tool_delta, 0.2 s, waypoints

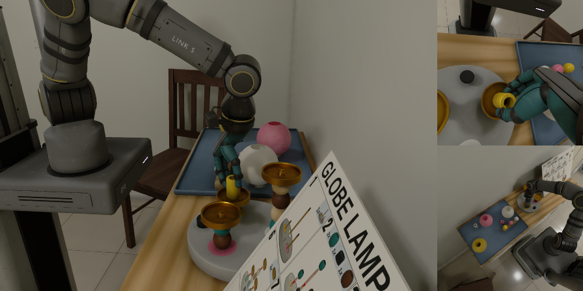R 20 315 574, 21 90 -37, -46 43 78, 25, tips 12 19 104, 19 57 105, 3 57 105. Base. Camera 410, -1 38 93, 100 3 0

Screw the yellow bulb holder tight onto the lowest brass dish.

R499499501501529562485t503523493i499486496m501491497 B500500500
